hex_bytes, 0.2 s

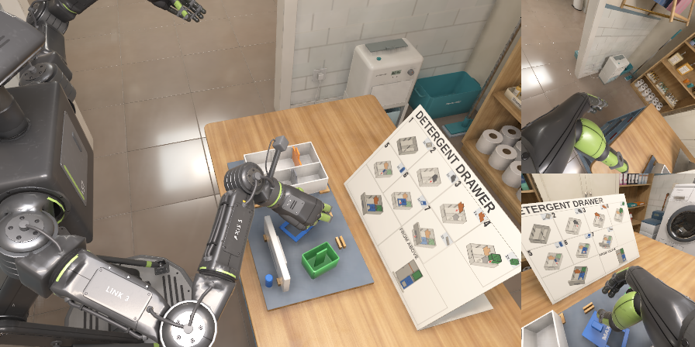R 127 769 528, 36 79 49, 80 1 -60, 28, tips 15 25 124, 24 68 125, 6 68 125, -10 41 65, -21 40 59. L -190 585 1062, 74 52 -42, -22 -40 -89, 96, tips 15 12 123, 21 -106 124, 4 -106 125, -13 -107 122, -28 -104 102. Base. Camera 892, 0 78 63, 100 0 0

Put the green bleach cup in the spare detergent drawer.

6C699770D6B27569CFB3B8008008008008008008008008008008008008037F3813800800800800800800000800800800800800800800800800800800800800800800800800800
